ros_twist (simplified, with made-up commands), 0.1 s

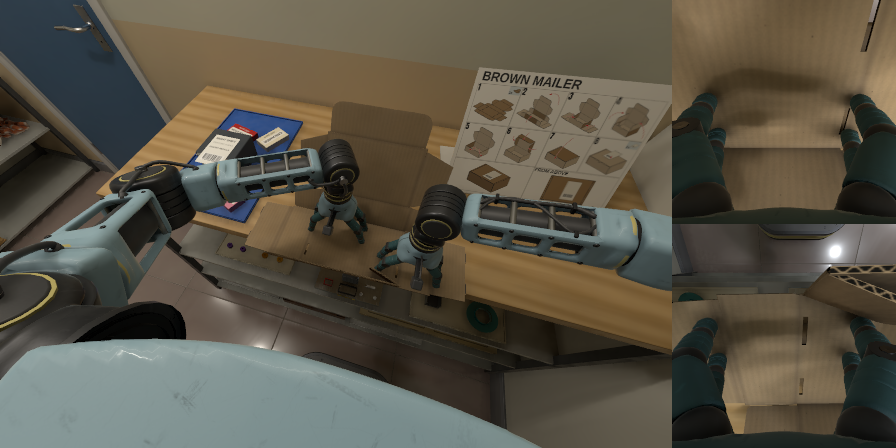R 383 -72 881, 0 -1 -100, -1 100 -1, 112, tips 19 -66 131, 19 66 131, -19 66 131, -19 -66 131. L 447 114 874, 1 0 -100, -1 100 0, 112, tips 19 65 131, 19 -66 131, -19 -66 131, -19 65 131. Base. Head 17 57. Camera 116 20 1426, 52 16 -84, 29 -96 0

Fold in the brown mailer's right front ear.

right_twist: {linear: {x: -0.005, y: -0.005, z: -0.002}, angular: {x: 0.00, y: 0.00, z: 0.00}}
right_gripper: {position: 0.112}
right_thumb: {thumb_x: 0.000, thumb_y: 0.000, thumb_z: 0.000}
right_index: {index_x: 0.000, index_y: 0.000, index_z: 0.000}
right_middle: {middle_x: 0.000, middle_y: 0.000, middle_z: 0.000}
right_ring: {ring_x: 0.000, ring_y: 0.000, ring_z: 0.000}
left_twist: {linear: {x: 0.000, y: 0.000, z: 0.000}, angular: {x: 0.00, y: 0.00, z: 0.00}}
left_gripper: {position: 0.101}
left_thumb: {thumb_x: 0.000, thumb_y: 0.000, thumb_z: 0.000}
left_index: {index_x: 0.000, index_y: 0.000, index_z: 0.000}
left_middle: {middle_x: 0.000, middle_y: 0.000, middle_z: 0.000}
left_ring: {ring_x: 0.000, ring_y: 0.000, ring_z: 0.000}
cmd_vel: {linear: {x: 0.000, y: 0.000}, angular: {z: 0.00}}
head: {pan: 0.00, tilt: 0.00}
